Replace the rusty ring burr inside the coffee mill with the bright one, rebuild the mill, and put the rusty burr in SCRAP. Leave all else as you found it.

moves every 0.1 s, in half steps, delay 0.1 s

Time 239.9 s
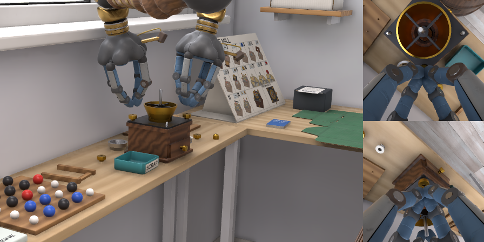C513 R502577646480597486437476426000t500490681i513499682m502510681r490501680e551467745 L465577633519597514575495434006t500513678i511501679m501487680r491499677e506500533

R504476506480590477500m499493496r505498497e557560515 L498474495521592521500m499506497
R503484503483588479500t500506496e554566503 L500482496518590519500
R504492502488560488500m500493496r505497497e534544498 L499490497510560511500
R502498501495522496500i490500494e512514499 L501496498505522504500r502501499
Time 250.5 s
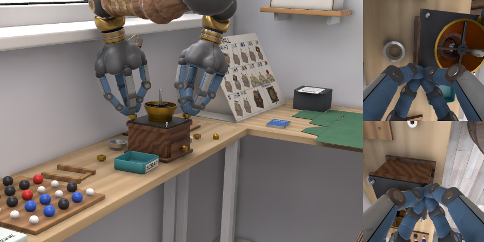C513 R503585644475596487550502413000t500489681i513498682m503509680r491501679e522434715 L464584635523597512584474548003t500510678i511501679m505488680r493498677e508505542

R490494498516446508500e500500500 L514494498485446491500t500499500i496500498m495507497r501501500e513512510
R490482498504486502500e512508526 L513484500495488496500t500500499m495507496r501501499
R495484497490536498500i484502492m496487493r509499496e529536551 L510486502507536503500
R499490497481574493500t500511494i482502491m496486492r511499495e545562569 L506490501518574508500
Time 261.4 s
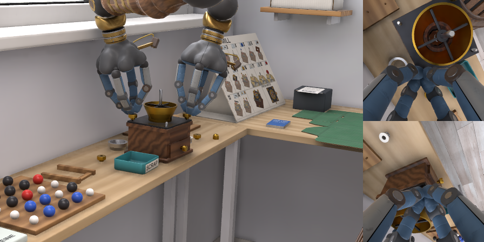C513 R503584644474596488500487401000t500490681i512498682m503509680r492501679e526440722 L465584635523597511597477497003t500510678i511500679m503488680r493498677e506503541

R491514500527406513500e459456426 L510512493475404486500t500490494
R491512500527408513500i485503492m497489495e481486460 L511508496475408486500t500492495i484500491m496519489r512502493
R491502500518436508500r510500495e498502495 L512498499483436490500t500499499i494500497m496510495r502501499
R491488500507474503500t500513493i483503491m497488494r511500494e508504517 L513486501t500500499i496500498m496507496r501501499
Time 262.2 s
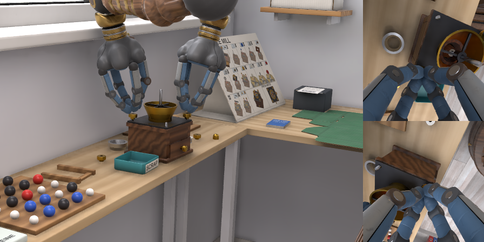C513 R502582644475596489531497405000t500489681i513498682m503509681r491501679e529443727 L466582634524596511592474529006t500513678i511500679m501487680r490499678e508504541

R503496499475592488500i484502491m497487492r511499494e564584563 L503494499524594511500e473474492
R503490503473592487500t500512494i483502491m497486492r512499494 L499488497525592514500
R505482504474592484500t500509495i487502493m497491494r508499496e566566548 L498480495526592516500e479472479
R505474504475590482500t500507496i490502494m498493496r505499497e561556539 L497472492525590518500e479468473
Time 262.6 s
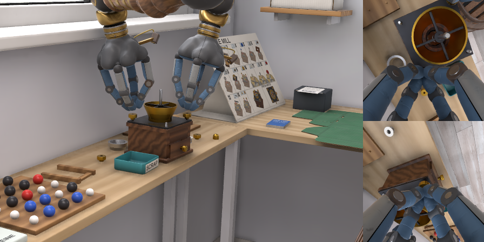C513 R502580644477596487468480407000t500490681i513498682m503509680r491501680e544460740 L465580634522597512592483465006t500513678i511500679m501487680r490499678e503499536

R504470506476590480500t500506496i490502495m498494496r504498497e559554534 L497468492524590520500e480468471
R506470507475590477500t500507496m498493496r505498497e560556528 L497468492524592520500m499507496e480470471
R505474504478590477500i489501494e559560516 L499474493522592519500e480468477
R505482504481590478500m499492496e555566506 L500482496518590519500r503500498e479466484
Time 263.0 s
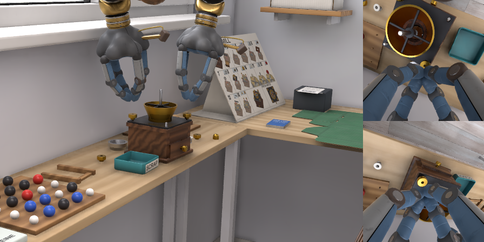C513 R503573645484597483409479464001t500489681i513498682m503510680r490501679e557473747 L464573632516597516539509408006t500513678i511500679m501487680r490499678e500492528

R503492503489564486500m499493496r505498497e538546500 L501490498511564514500
Rt500507496r505497497 L501496498505526504500
R503500499500504500500 L501498498
Lr502500499
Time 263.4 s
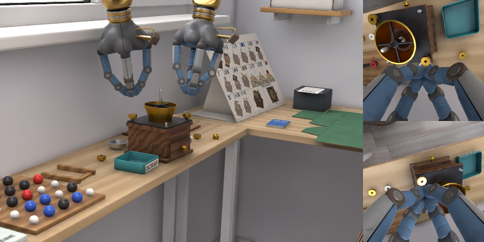C513 R503572646486597483402484492001t500489681i513498682m503510680r490501679e562479747 L464571632515597517510515402006t500513678i511500679m501487680r490499678e498489527

Rt500506496i490500494m500493496 L502500501500500500500
R503502499496528498500 L504502502505528504500
R501508498490568493500m500494496r504498497 L504508502509568509500
R500514496487588490500i490501495e555580472 L505514504513588510500
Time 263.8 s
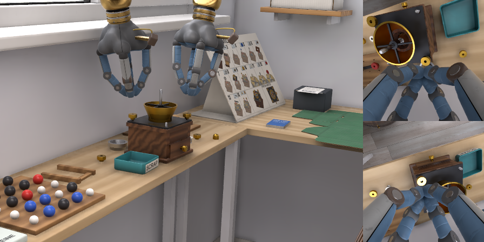C513 R503572646484597483402487518001t500489680i513497681m503509679r490500679e568486745 L464573632516597516485519403006t500513678i511501679m501487680r490499678e496487527

R500520496488590492500e554580463 L506518505513590510500
R498524495487588494500e560584457 L505522504512590508500m500506496
R499526493486588496500t500506497e565584451 L506524505513588506500i496499497e477482531
R499524493486588496500i491501495r504499498e564580442 L506522507515586505500m500506497e475474530
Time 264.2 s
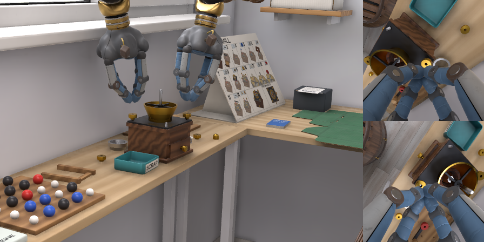C513 R502578644480597485436498577001t500489680i513497681m503509679r490501678e581505736 L465578633521597513425524438006t500513678i511500679m501487679r490499678e491482532

R499520493486586498500e565574435 L504520506517586506500e479476530
R501516494484586497500e568570430 L504516502516586508500i496499498e486486526
R502514496482584496500m499495497e565562426 L505512503518586508500e492492523
R501520498488556497500t500505497i491500495r503499498e542540447 L504516502514558504500
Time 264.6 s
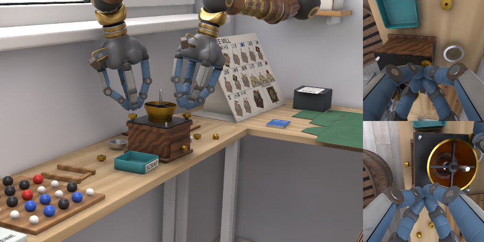C513 R502581643475596488490510599001t500489680i513497681m503509679r490501678e597520721 L466581634524597511403525493006t500513678i511500679m501487680r490499678e488478537

R503530499e515514478 L502524501504518502500
R503524499509472504500m500495497e479484521 L502520501493470497500
R501516498518430508500m499496498e445456556 L504516500484430492500t500496498i491500495m500511494r507501496
R498516499524410509500i492501496e427440568 L503516499478412490500t500492496i485500491m499518489r514501492
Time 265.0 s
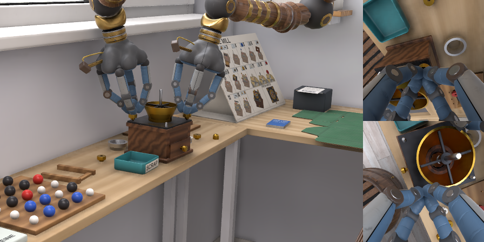C513 R502584643474596489491509599001t500488680i513497681m504509678r491500677e594517725 L465584635524596511403525493004t500511677i511500678m501487680r490499678e489480538

R498514499524406509500r501501500e420430562 L505514498476406489500t500490495i482500490m499520488r517501490
R500514500524406509500t500508496i488502494m497493497r505501499e419424555 L508514497475406488500
R499514502526406510500t500513493i481502490m497486493r512501495e417422545 L508512497475406488500m499520488
R498514504526406510500t500517491i476502486m497481489r516501492e415418536 L509512495475406488500
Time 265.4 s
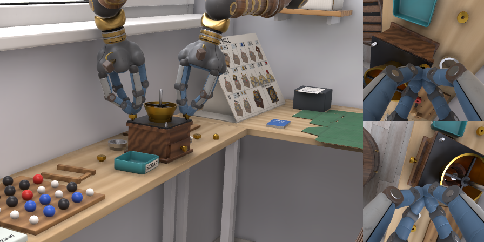C513 R502584643474596489423486562000t500488680i513497681m504508678r492500676e577501737 L465584635524597511441523423001t500508676i510499678m501488680r491497677e491483538

R498514504526406510500e416414525 L507512494476406489500
R497514505526406510500t500517491i476503486m496480488r516500491e415412516 L505512494475406488500t500492496m499522488r517503491
R495514506526406510500e416412505 L506512492475406486500i482501489
R495514506526406510500e417412494 L505512494475406488500m499522487
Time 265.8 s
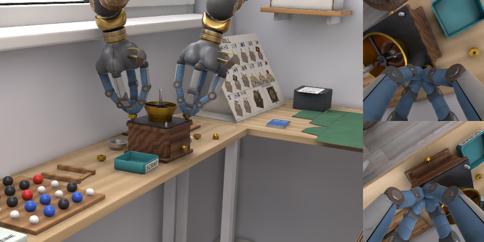C513 R503584643474596488404474494000t500490680i512497681m504509679r493501676e559482741 L465584635524596512509510401002t500509677i510499679m502487680r492497677e493487538

R493512506525406512500e417410484 L507512494475406488500
R492512507525406512500m496479488r517499491e420412474 L507512494475406488500
R490512507527408513500t500517491i475502486e422414464 L506512496475406488500t500491495
R489512504527408513500i475503486e423416451 L504512495475406488500
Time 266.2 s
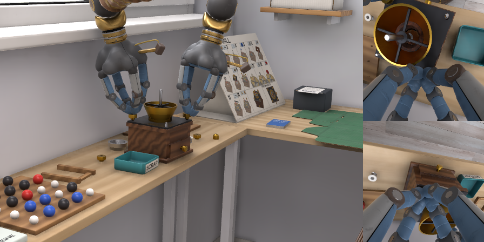C513 R504584643474596488435474429000t500490680i512497681m504509679r493501677e541461737 L466584635524596511572490431002t500509677i510499679m503487680r493497677e496492538

R490514502525406512500i475503485e428418442 L503512493476406489500
R490514502525406512500t500514493i479503488m496482491r514499493e432420433 L503512493475406488500
R489514499525406512500t500510495i485502492m496488494r509499496 L503512493475406488500
R489516499528406511500i486503493m496489495r508499496 L504512491475406488500
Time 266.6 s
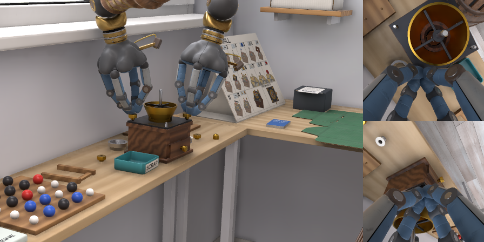C513 R504584644474596488491485402000t500490681i511496681m504508680r492501678e527442725 L466584636524596511597477487003t500510677i511500679m504487680r494497676e500496539

R489514499528408511500t500511494i485504492m496488494r510499495 L502510490475408488500
R491514500525410512500t500512493i483504491m497487493r512499494e470468442 L503508488475408488500e517522510
R491510500524418511500t500512493i484504491m497488493r511499494e490494478 L505504489476418491500t500493496i486499492m493517491r509503495e513516506
R491496500516452508500t500514493i483504490m497487493r512500493e501502503 L505492489485452495500t500499499i495499497m491506497r499502500
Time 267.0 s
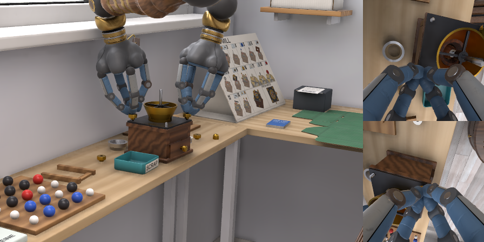C513 R503584644475596487556504417000t500489681i513497682m504509680r491501679e521433714 L465584636524596512579474555003t500511678i511502679m509489679r495497676e505501540

R492482498504492502500t500511494i485503492m496488494r509499495e512508526 L506480492496492498500t500499499m490505497r499502500
R495484497490540498500r510499495 L507482494510540502500i496499497
R501490498481576493500 L505492498518576508500
R504496500476590491500t500510495i486503492m496489494r509498495 L504496502522590510500e473472501
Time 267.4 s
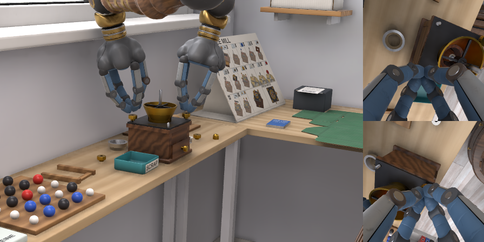C513 R502581643475596489541500409000t500490681i513497682m504509681r491502679e527440724 L466582634524596511588474539006t500513679i512501679m502488680r491499678e504500538

R504498502474592490500i484503492m496488493r510498495e560582565 L502496501522592510500
R503494503475592488500t500511494i484503491m496487492r511498494 L500492500524592511500
R503486503474592486500e566572553 L499486497525592514500e481474489
R505478504473592483500t500507497i490503495m496493497r505499498e565564545 L498476495526592516500m497506497e481470480
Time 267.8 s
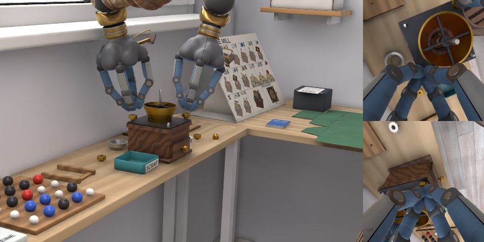C513 R502580644476596488478483404000t500490681i513498682m504509680r491501679e541458738 L466580634523597511595480475006t500513679i512501679m502488680r491499678e499494535

R506472505474590479500t500506496m497493496r504498497e563558540 L497470492527592519500e483468475
R506470505477590478500m497493496e561556530 L500468491524592520500r502501499e484468473
R504472506479590479500t500506496i491502495m498493496r504497497e560558523 L497470492523592522500m498505497e485468475
R504478506479590479500t500507496i489502494m498492495r506497497e558564513 L498478495519592520500e483470483
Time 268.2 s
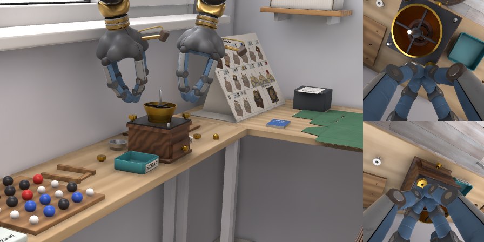C513 R503574645482597485419477447001t500489681i513498682m503510681r490502679e555471746 L465574633517597515555503417006t500513679i512501679m502488680r491499678e496486528

R503486503482582481500i489503494e551560504 L500484496517582517500e485472491
R502494501492548490500 L501492498509548509500
Ri490503494
Rr505498497 L502500501500502500500
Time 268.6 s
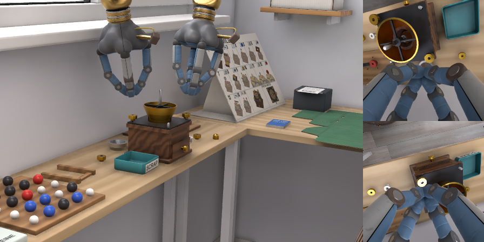C513 R503571645486597483401484493001t500489681i513498682m503510680r490501679e562479746 L464571632515597517509515402006t500513679i512501679m502487680r491499678e494482526

Li496499498
Ri490503495m499493496 Lm498505497
R504500500498510499500t500506496 L503500499
R503506499494550495500 L504506500498502499500
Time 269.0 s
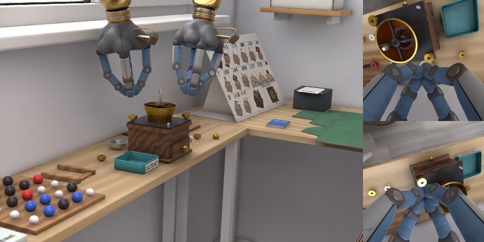C513 R503572645485597483401485496001t500490680i513498681m504510680r490502679e563480746 L464571632515597517509515402006t500513679i512501679m502487679r491499678e494482526

R499514497489590490500i490502495m498493496e554582474 L506514501497504497500t500498498r502502498
R498522495486608491500e565598460 L507522499496506494500
R497528492485612495500t500506497i491502495r504499497e574604446 L505528498494506493500r501502499
R495530491484610497500e579604435 L507528499494508493500
